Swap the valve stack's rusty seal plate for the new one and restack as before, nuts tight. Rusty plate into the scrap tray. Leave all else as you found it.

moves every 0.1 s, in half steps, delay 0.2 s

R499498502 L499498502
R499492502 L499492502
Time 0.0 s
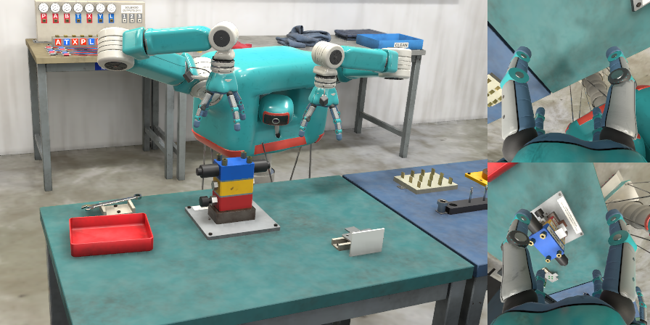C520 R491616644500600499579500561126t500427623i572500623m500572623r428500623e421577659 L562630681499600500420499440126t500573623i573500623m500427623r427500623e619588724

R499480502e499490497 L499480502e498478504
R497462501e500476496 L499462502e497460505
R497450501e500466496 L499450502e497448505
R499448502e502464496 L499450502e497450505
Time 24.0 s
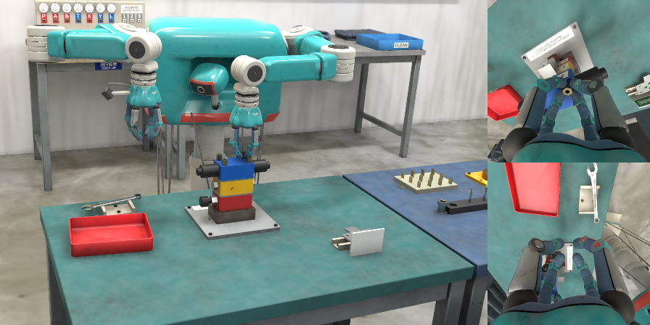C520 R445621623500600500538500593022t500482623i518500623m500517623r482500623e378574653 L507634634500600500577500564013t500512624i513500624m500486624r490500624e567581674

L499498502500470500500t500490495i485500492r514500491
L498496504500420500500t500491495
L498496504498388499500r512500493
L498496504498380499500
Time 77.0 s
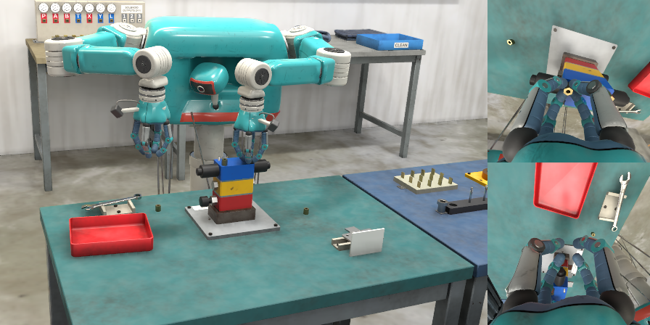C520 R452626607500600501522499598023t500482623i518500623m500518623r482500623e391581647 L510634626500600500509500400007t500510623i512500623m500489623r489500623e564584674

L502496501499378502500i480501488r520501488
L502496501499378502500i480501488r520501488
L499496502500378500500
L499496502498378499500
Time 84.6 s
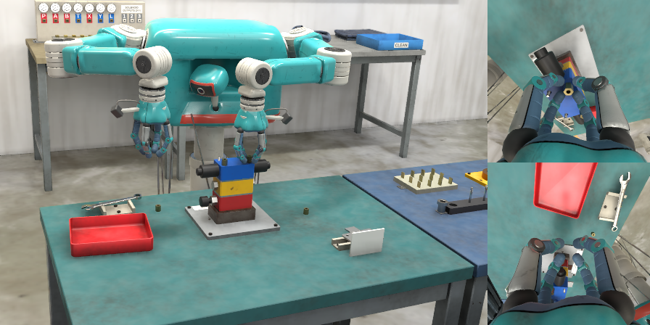C520 R452626607500600501522499598023t500482623i518500623m500518623r482500623e391581647 L510634626500600500549500413022t500517623i518500623m500482623r482500623e564583674

L499498502500614500500t500495500m500505500r504500500
L501498503500572500500t500495500i496500500m500505500r505500500
L501498503500526500500t500495500i496500500r505500500
L499496502500504500500t500500499i496500500m500500499r505500500
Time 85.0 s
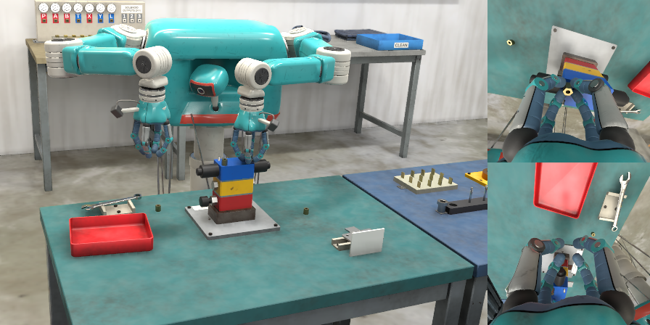C520 R452626607500600501522499598023t500482623i518500623m500518623r482500623e391581647 L510634626500600500476500403012t500512623i514500623m500486624r487500623e564583674

Lt500500499i495500500r500500499
L501498503500492500500t500494497i495500498m500507497r506500497
L501498503500450500500t500489495i489500493m500515493r513500493
L499498502500406500500t500488495i487500492m500516493r516500492
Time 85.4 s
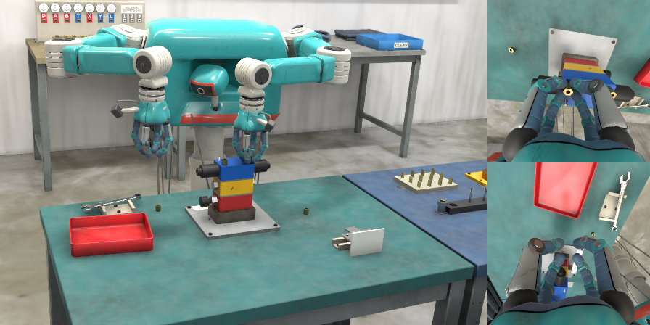C520 R452626607500600501522499598023t500482623i518500623m500518623r482500623e391581647 L510634626500600500476500403012t500512623i512500624m500487623r488500623e564583674

L499496502500384500500r515500492
L501496503498378499500r514500492e498506499
L499496502498378499500t500489494
L499496502497378501500t500488493i486500492m500517491r516500491
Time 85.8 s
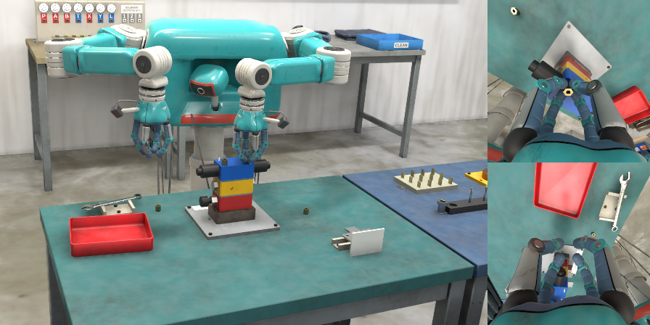C520 R452626607500600501522499598023t500482623i518500623m500518623r482500623e391581647 L510634626500600500551500414009t500510624i511500623m500488623r489500623e564583674

L499496502497378501500t500487493i485500491m500518490r516500490
L499496502499378502500
L499496502500378500500t500487492i484500490m500518489r517500489
L499496502500386500500t500490495i487500493m500514493r513500493
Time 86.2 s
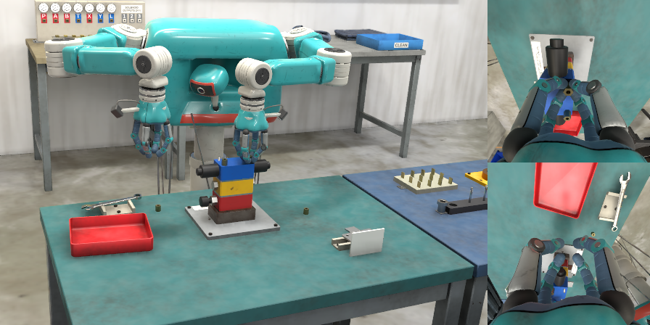C520 R452626607500600501522499598023t500482623i518500623m500518623r482500623e391581647 L510634626500600500599500486008t500510624i511500623m500488623r490500623e564584674

L499494502498428499500t500496498i496500498m500505498r505500498
L499494502498480499500t500501500i501500500m500499500r499500500
L499494502500546500500t500502500i502500500m500498500r498500500
L499496502502596501500t500503500i503500500m500497500r497500500
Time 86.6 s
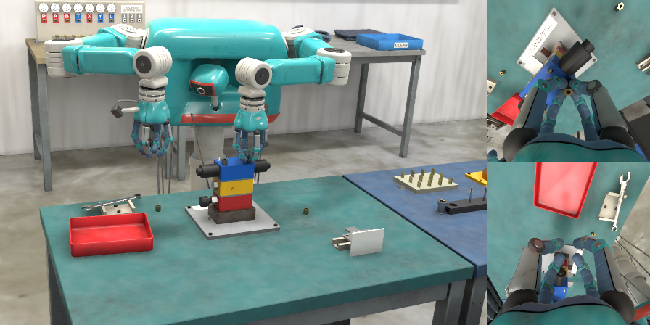C520 R452626607500600501522499598023t500482623i518500623m500518623r482500623e391581647 L510634626500600500592500538010t500511624i512500623m500488624r489500623e564583674

L499496502502618501500t500504499i504500499m500496499r496500499
L499498502500620500500t500505500i506500500m500496500r495500500
L499498502500622500500t500504500i503500501r496500500
L501498503501622498500t500502500i501500501m500498500
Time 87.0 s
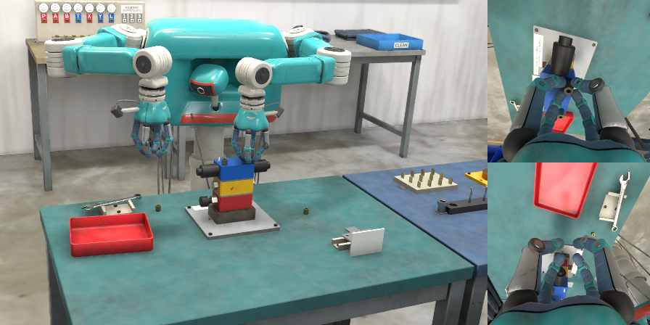C520 R452626607500600501522499598023t500482623i518500623m500518623r482500623e391581647 L510634626500600500593500462018t500515623i516500622m500484623r485500623e564583674

L501496503501622498500
L499498502500622500500
L499498502502622501500
L501498503502622501500
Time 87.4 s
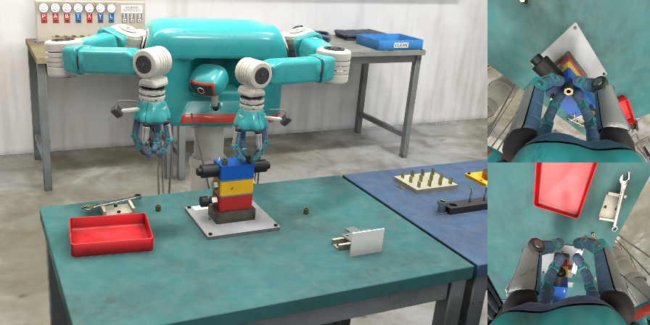C520 R452626607500600501522499598023t500482623i518500623m500518623r482500623e391581647 L510634626500600500528500404022t500517623i518500623m500483623r482500623e564582674

L499498502500622500500
L499498502500622500500
L499496502501622498500
L499496502501622498500
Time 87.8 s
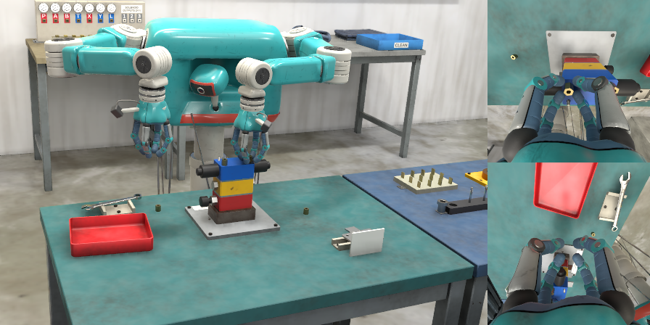C520 R452626607500600501522499598023t500482623i518500623m500518623r482500623e391581647 L510634626500600500443500418022t500517623i517500623m500482623r482500623e564582674

L501498503500624500500
L501498503502624501500
L502498501502622501500
L499498502500622500500
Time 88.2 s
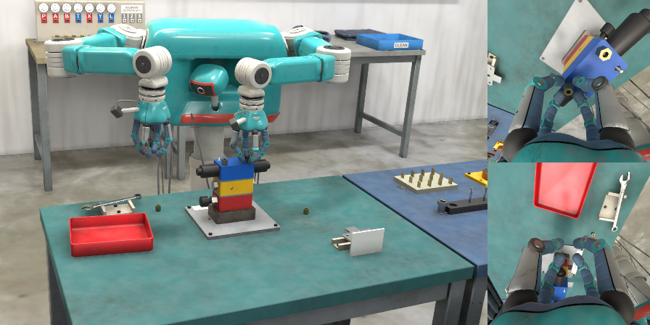C520 R452626607500600501522499598023t500482623i518500623m500518623r482500623e391581647 L510634626500600500400500494022t500517623i517500623m500482623r482500623e564582674

L499498502500622500500
L499498502501622498500
L499498502501622498500
L499498502502622501500
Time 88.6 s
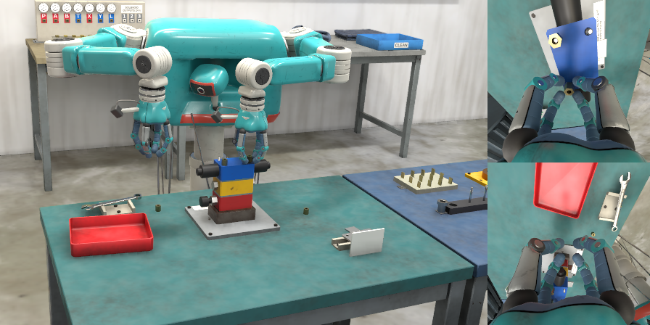C520 R452626607500600501522499598023t500482623i518500623m500518623r482500623e391581647 L510634626500600500433500574022t500517623i517500623m500482623r482500623e564582674

L499496502502622501500
L499496502500622500500t500495500i495500500m500504500r505500500
L499496502500622500500t500494500i494500500m500505500
L501498503501614498500r506500500
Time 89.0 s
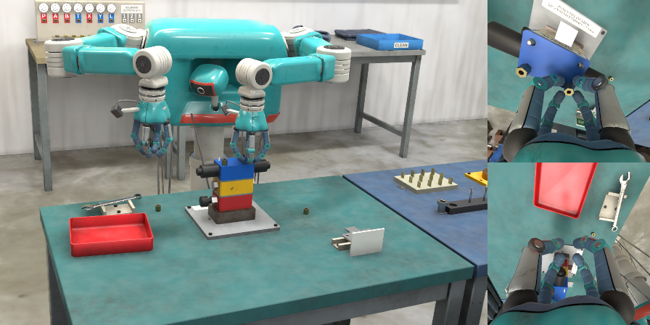C520 R452626607500600501522499598023t500482623i518500623m500518623r482500623e391581647 L510634626500600500516500599021t500517623i517500624m500483623r483500623e564582674

L501498503501572498500t500494500i494500500m500505500r506500500
L499498502500528500500t500499500i499500500m500505500r506500500
Lt500500499i499500499m500503500r502500499
Lt500493496i491500495m500507496r508500495
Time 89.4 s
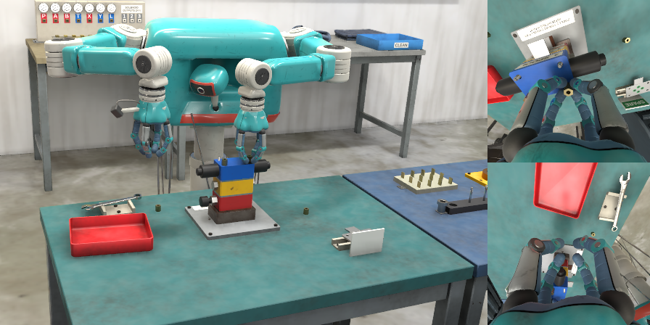C520 R452626607500600501522499598023t500482623i518500623m500518623r482500623e391581647 L510634626500600500566500576011t500512624i513500624m500487624r488500624e564582674

Lt500488493i484500491m500512492r514500491
Lt500488494i484500491m500513492r514500492
L499496502500472500500i485500492
L500494500500426500500
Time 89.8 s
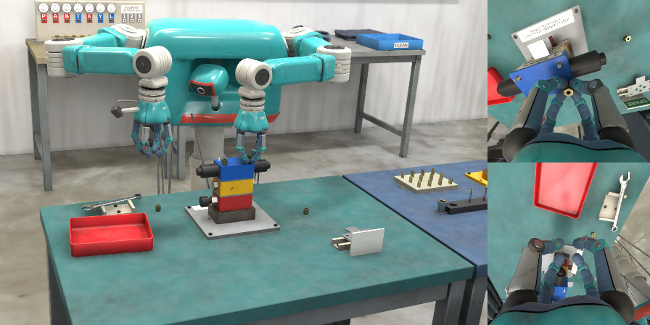C520 R452626607500600501522499598023t500482623i518500623m500518623r482500623e391581647 L510634626500600500566500576009t500511623i511500623m500489623r489500623e564582674

L500494500498392499500
L499494502498380499500e498506499
L500494500497378501500t500488494i484500491m500514492r516500491
L500494500497376501500t500490494i486501492m500512493r514501492
